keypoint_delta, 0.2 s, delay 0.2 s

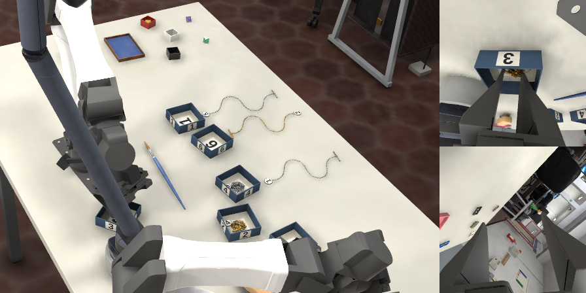R 346 968 786, 63 50 59, -29 -55 78, 75. L -101 1067 990, 33 91 -24, 58 0 82, 24. Camera 1088, 7 66 75, 99 -10 0

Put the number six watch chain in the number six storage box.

R500500500 L501458499510499508494498485
